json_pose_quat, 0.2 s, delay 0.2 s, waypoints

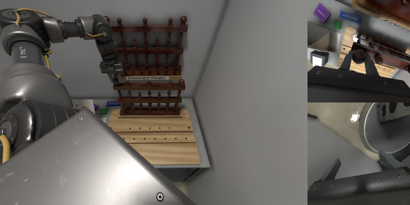R 9 -298 622, 1 2 -100, 1 100 2, 110. L 415 582 1129, 0 0 -100, 72 -70 0, 34. Base. Head 39 50. Camera 110 49 1609, 50 41 -77, 63 -78 0
{"right": {"position": [0.009, -0.298, 0.622], "rotation": [0.004, 0.005, 1.000, 0.009], "gripper": 0.110}, "left": {"position": [0.415, 0.582, 1.129], "rotation": [0.001, -0.921, -0.389, -0.003], "gripper": 0.034}, "base": [0.000, 0.000, 0.000], "head": [0.682, 0.871]}

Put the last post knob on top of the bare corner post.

{"right": {"position": [0.010, -0.299, 0.622]}, "left": {"position": [0.415, 0.583, 1.120], "rotation": [0.001, -0.924, -0.382, -0.003], "gripper": 0.000}, "base": [0.001, 0.000, 0.000], "head": [0.665, 0.870]}
